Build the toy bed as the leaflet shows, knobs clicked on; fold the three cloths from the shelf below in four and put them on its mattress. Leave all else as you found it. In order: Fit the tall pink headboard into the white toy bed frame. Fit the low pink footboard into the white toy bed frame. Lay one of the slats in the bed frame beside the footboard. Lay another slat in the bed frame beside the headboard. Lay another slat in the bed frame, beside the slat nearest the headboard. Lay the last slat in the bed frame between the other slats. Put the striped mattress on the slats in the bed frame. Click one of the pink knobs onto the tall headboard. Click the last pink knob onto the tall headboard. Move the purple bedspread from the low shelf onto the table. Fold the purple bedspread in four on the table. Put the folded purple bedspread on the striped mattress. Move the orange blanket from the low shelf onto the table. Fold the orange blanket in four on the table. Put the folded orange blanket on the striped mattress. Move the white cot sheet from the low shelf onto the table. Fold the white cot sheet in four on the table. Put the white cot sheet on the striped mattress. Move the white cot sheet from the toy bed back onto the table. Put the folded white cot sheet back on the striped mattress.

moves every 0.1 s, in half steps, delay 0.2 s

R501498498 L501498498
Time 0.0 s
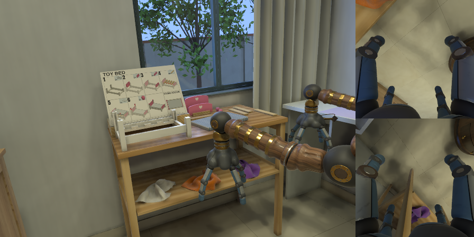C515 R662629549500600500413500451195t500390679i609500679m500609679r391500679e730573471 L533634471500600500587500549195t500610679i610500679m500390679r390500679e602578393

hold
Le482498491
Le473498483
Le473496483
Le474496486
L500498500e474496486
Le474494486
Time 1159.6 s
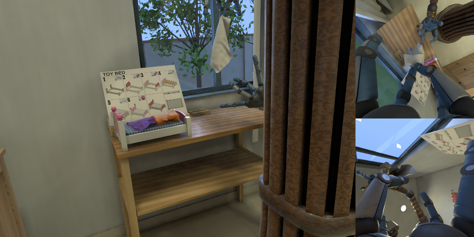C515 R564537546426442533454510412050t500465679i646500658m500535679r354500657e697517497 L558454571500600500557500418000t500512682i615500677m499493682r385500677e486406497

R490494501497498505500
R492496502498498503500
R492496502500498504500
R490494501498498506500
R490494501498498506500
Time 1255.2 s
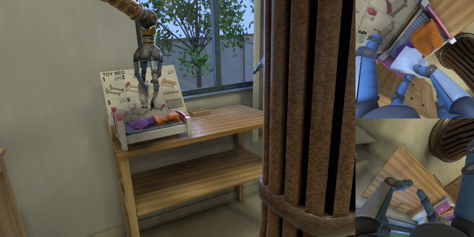C515 R615536559484598494407483466022t500479679i646500657m500521679r356500659e714455507 L460530525490599496593511536000t500506679i616500677m500486679r385500677e415420448

L446504477e490498475
L449504479498500503500e489500476
L455504481500500504500e492502483
L460504484500502504500e493504486
L468504487e495504490
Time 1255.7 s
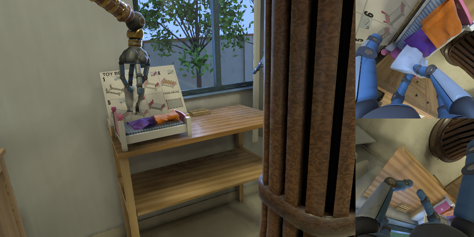C515 R615536559484598494407483467022t500479679i646500657m500521679r356500659e714455507 L445532519486599494593515534000t500506679i616500677m500486679r385500677e412419439

L475502487499500502500e496500491
L480500490
L485500493
hold
hold
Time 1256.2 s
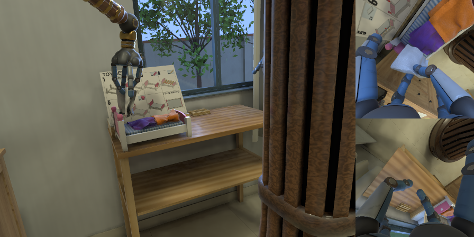C515 R615536559484598494407483467022t500479679i646500657m500521679r356500659e714455507 L437533517484599494593517533000t500506679i616500677m500486679r385500677e410419434

hold
hold
hold
hold
hold
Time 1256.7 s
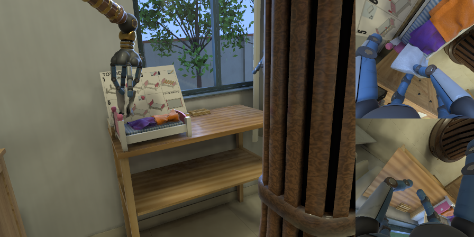C515 R615536559484598494407483467022t500479679i646500657m500521679r356500659e714455508 L437533516484599494593517533000t500506679i616500677m500486679r385500677e410419434

hold
hold
hold
hold
L499500497
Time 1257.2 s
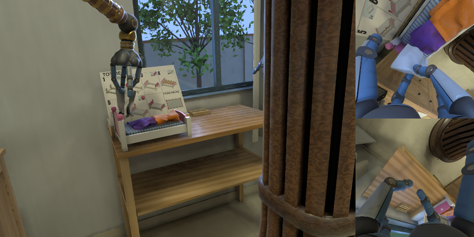C515 R615536559484598494407483467022t500479679i646500657m500521679r356500659e714455508 L437533516484599494593517533000t500506679i616500677m500486679r385500677e410419434

L499502497499500502500
L501504498500500504500
L501504498500500504500
L499506497500500504500
L501506498498500506500
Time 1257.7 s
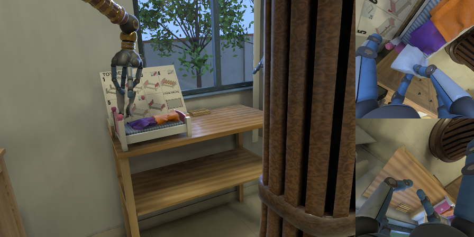C515 R615536559484598494407483467022t500479679i646500657m500521679r356500659e714455507 L437534516483598494592519533000t500506679i616500677m500486679r385500677e410419435

L502508497497500508500e505512522
L503510499497500508500e500522519
L501512498497500508500e498528518
L501510498497500508500e500526519
L502510497497500508500
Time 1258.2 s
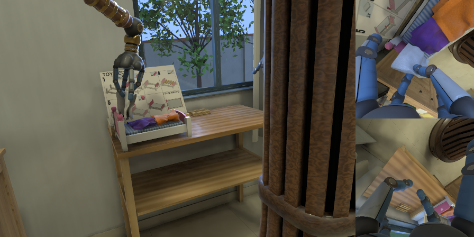C515 R615536559484598494407483467022t500479679i646500657m500521679r356500659e714455508 L437536516477597492591525533000t500506679i616500677m500486679r385500677e411421439

L501510498497502508500
L501510498497500508500
L503512499497500508500
L503512499497500508500
L503512499497500508500
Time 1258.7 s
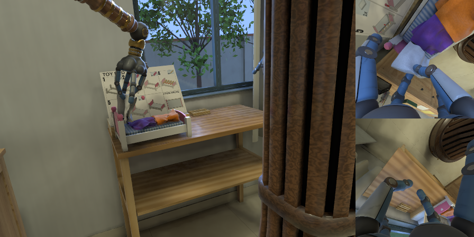C515 R615536559484598494407483467022t500479679i646500657m500521679r356500659e714455507 L437539516470595489589532532000t500506679i616500677m500486679r385500677e412425443

L506514499497500508500
L506514499497500508500
L507514500497500508500
L509516501497500508500
L509516501497500508500
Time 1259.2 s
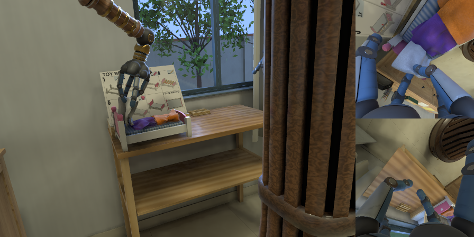C515 R615536559484598494407483467022t500479679i646500657m500521679r356500659e714455507 L438543517463592486587539531000t500506679i616500677m500486679r385500677e415427450

L511516502497502508500
L512514500497500508500
L513514501498500506500e515510529
L515514502e514510526
L517514504501500503500
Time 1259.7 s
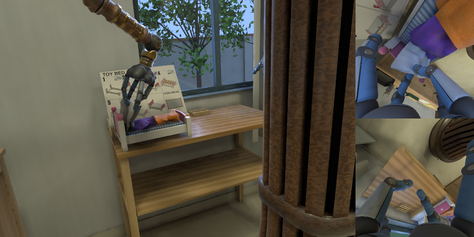C515 R615536559484598494407483467022t500479679i646500657m500521679r356500659e714455507 L441548518456588484583547530000t500506679i616500677m500486679r385500677e418430458

L517512504
L518512505499500502500
L517512504498500503500
L517512504
L518512505501500503500
